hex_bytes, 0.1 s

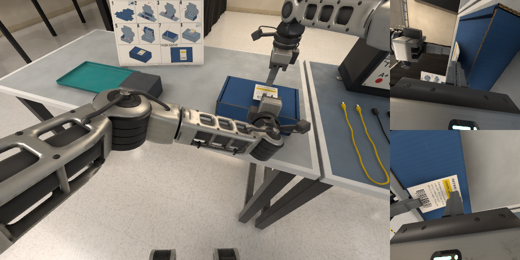R 256 331 496, 0 100 0, 35 0 94, 0. L 221 341 406, 34 20 92, -7 98 -19, 0. Base. Head -1 50. Camera 436, 0 76 65, 100 0 0

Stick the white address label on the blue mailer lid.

802804842800800800FF6800800800800800800FFF800800800800800
